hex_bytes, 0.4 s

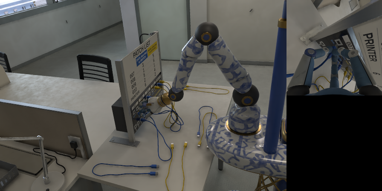R -100 753 1220, -74 56 37, 14 -41 90, 4, tips 0 -14 145, 2 1 139, -12 8 145. Base. Camera 938, -6 47 88, 99 12 0

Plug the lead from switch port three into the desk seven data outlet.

84882E8858017E87F2FFF80080080080680D8107FF7F4801800800800
